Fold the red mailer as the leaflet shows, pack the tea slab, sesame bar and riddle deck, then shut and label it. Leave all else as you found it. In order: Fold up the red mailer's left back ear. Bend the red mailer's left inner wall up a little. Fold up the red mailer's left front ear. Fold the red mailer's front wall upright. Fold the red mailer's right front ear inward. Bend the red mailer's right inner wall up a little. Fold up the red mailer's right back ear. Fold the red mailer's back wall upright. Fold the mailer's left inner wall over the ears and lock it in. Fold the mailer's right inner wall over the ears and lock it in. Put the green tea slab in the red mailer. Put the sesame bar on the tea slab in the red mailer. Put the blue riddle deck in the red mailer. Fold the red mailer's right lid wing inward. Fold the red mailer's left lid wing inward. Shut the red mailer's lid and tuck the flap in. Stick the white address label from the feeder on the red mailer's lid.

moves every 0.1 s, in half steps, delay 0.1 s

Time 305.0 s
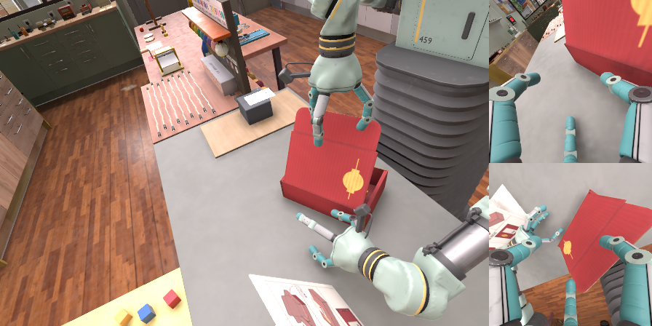C542 R531589368491599489559514579099t500443646i550529647m450529646e535532446 L517644343448535578584504554103t500560647i551470647m449470647e603592329

hold
hold
hold
hold
hold
R499498504 L504494507
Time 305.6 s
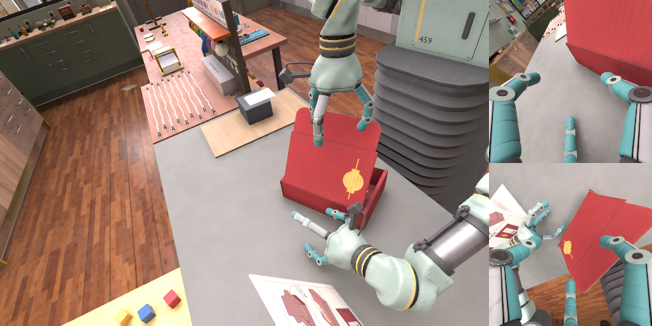C542 R531589368491599489559514579099t500443646i550529647m450529646e535532446 L514645345448535578584504555103t500560647i552470647m449470647e600593332

R499498504 L506494509
hold
hold
hold
hold
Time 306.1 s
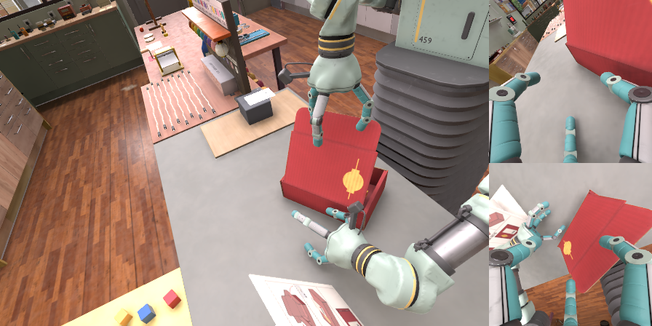C542 R530589368491599489559514579099t500443646i550529647m450529646e535532446 L514645345448535578584504555103t500560647i552470647m449470647e601592331

R535480530501504498500
R570468558503506495500
R603466582503508495500
R616480593503508497500
R619498594503508497500e483488544
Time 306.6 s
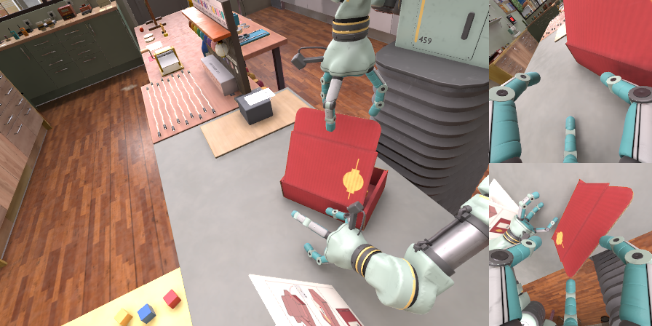C542 R541585376493599490562512577099t500443646i550529647m450529646e534528451 L514645345448535578584504555103t500560647i552470647m449470647e601592331

R618510592502506499500e483498536
R615524589501506498500
R611542580500506500500
R589574553500508500500
R565604524498508501500
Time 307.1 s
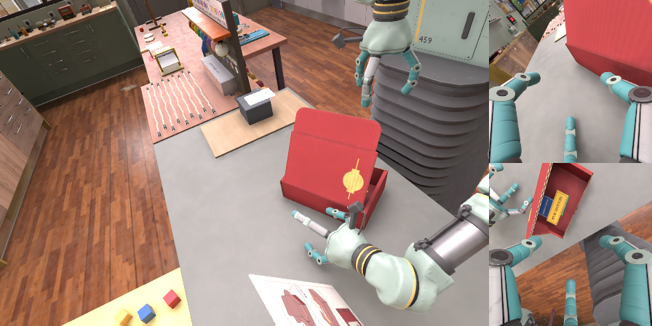C542 R561588392493599491565511575099t500443646i550529647m450529646e531526458 L514645345448535578584504555103t500560647i552470647m449470647e601593331

R540628493498508501500
R523638477498508501500
R514642469498508501500
R510640468498508501500
R509636471497508503500
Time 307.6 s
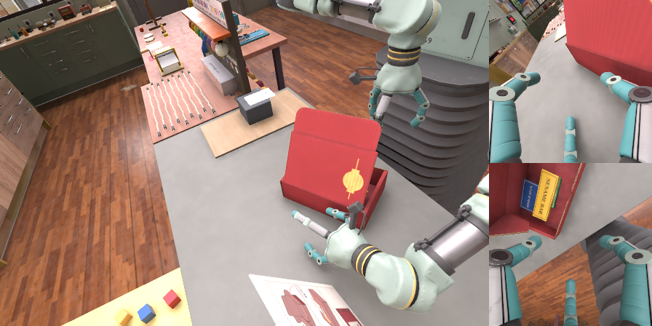C542 R570616391491599491570512570099t500443646i550529647m450529646e529540448 L514645345448535578584504555103t500560647i552470647m449470647e601593331

R507628473
R506614478
R504600482498502501500
R501586487
R497576490
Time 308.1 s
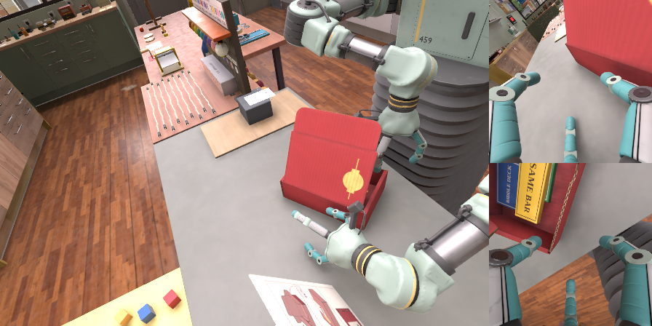C542 R572640386490599490572514568099t500443646i550529647m450529646e530558439 L514645345448535578584504555103t500560647i552470647m449470647e601592331

R495570491
R493562489
R489544482
R484522478
R477506475
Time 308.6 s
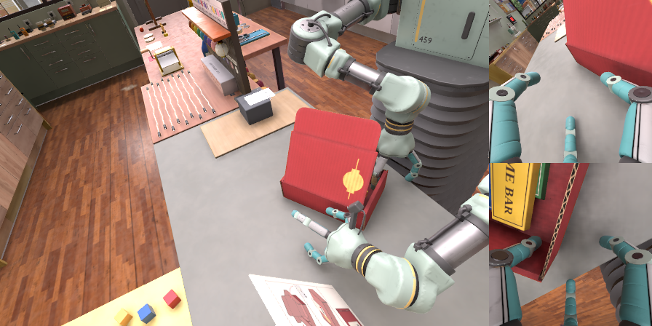C542 R570653383490599490572514568099t500443646i550529647m450529646e531569436 L514645345448535578584504555103t500560647i552470647m449470647e601592331

R474498480
R473496493
R475496509
R479494522t500499500
R488492530
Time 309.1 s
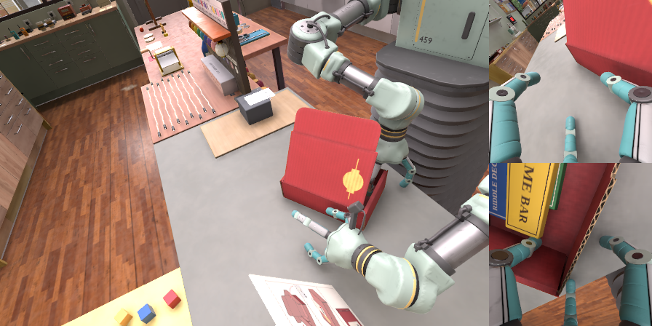C542 R565654380490599490572514568099t500443646i550529647m450529646e531570437 L514645345448535578584504555103t500560647i552470647m449470647e601592331

R508484537
R527472540
R533436537
R526408528 L505494505
R513416519
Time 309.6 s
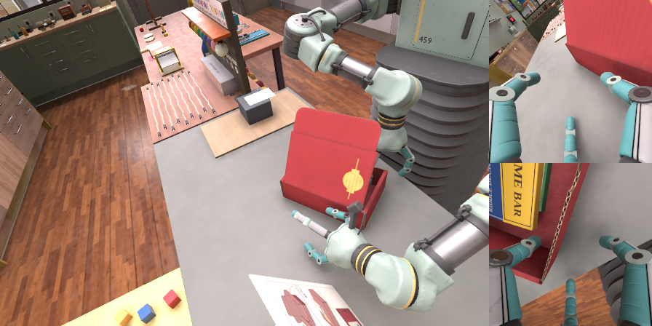C542 R567648387490599490572514568100t500442646i550529647m450529646e528567440 L514645345448535578584504555103t500560647i552470647m449470647e601592331

R507448511
R502480506
hold
hold
hold
